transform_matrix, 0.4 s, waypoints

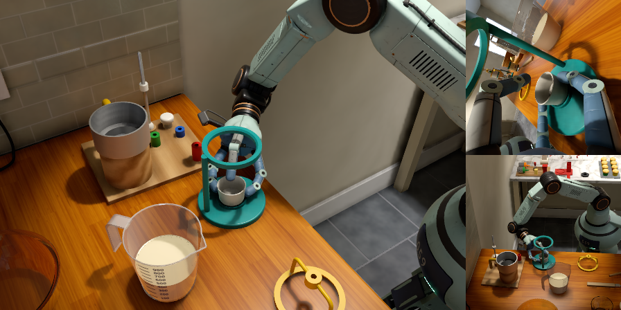R 454 -107 51, 25 93 -27, -8 -26 -96, 52, tips 0 -32 146, 31 16 147, -31 16 147. Base. Camera 502 537 713, -6 -74 -67, -100 7 0
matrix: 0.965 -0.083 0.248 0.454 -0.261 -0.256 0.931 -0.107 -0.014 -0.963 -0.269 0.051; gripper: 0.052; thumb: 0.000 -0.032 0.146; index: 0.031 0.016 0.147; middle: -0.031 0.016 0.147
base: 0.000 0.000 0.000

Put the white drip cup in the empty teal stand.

matrix: 0.965 -0.083 0.250 0.454 -0.263 -0.256 0.930 -0.106 -0.014 -0.963 -0.268 0.044; gripper: 0.036; index: 0.004 0.013 0.138; middle: -0.004 0.014 0.138
